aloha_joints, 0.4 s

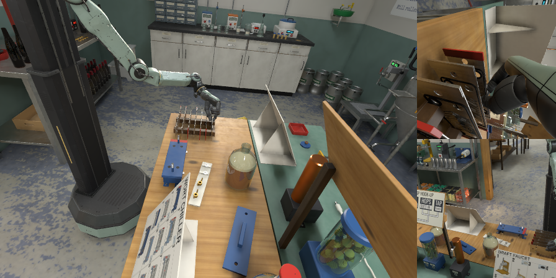R joints -42 26 56 -61 -71 25, 648 233 77, 20 -75 -63, 97 25 0, 0, tips 20 51 147, 22 69 150, 8 53 88, -14 48 78. Torso joints 758. Base. Camera 870 -845 757, -16 78 -61, 96 27 9
[-0.728, 0.454, 0.970, -1.064, -1.239, 0.434, 0.00, 0.020, 0.051, 0.147, 0.022, 0.069, 0.150, 0.008, 0.053, 0.088, -0.014, 0.048, 0.078, 0.758, 0.000, 0.000, 0.000]

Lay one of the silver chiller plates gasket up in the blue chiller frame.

[-0.720, 0.438, 1.084, -1.028, -1.289, 0.335, 0.00, 0.024, 0.078, 0.134, 0.028, 0.036, 0.135, 0.008, 0.052, 0.082, -0.013, 0.048, 0.073, 0.758, 0.000, 0.000, 0.000]
